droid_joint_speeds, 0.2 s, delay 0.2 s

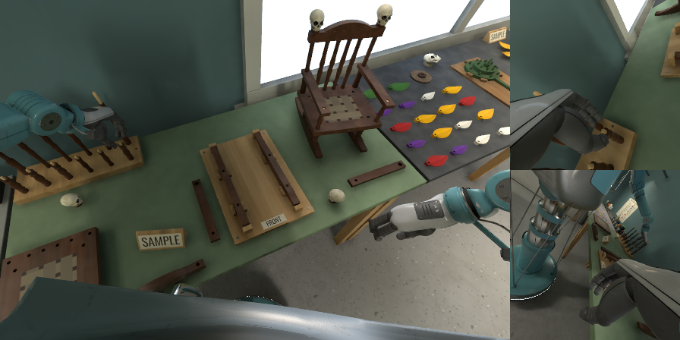R joints 69 75 -97 113 111 -43 -74, 327 -272 876, 1 1 -100, -2 100 1, 35, tips 15 22 125, 24 72 126, 7 71 126. L joints 51 69 -66 85 60 -36 25, 521 452 879, 0 0 -100, -100 0 0, 25, tips 15 -27 124, 24 -67 126, 6 -67 125. Torso joints 355. Base. Camera 122 8 1399, 55 6 -84, 12 -99 0

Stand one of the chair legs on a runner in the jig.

[0.00, 0.00, 0.00, 0.00, 0.00, 0.00, 0.00, 0.64, 0.000, 0.000, 0.000, 0.000, 0.000, 0.000, 0.000, 0.000, 0.000, -0.09, -0.10, -0.02, -0.15, -0.05, 0.13, -0.01, 0.74, 0.000, 0.000, 0.000, 0.000, 0.000, 0.000, 0.000, 0.000, 0.000, 0.000, 0.000, 0.000, 0.00]
